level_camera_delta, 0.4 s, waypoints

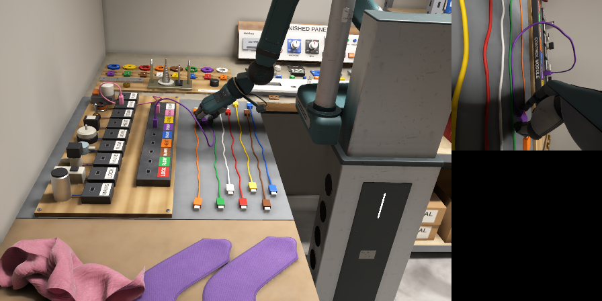R -29 594 1238, -32 80 50, -84 0 -54, 14, tips 15 26 124, 16 67 126, 6 44 74. Base. Camera 608, 3 49 87, 100 -6 0

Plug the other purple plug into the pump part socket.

R500500500500500500492t500504500i500494500m500500499 B500500500
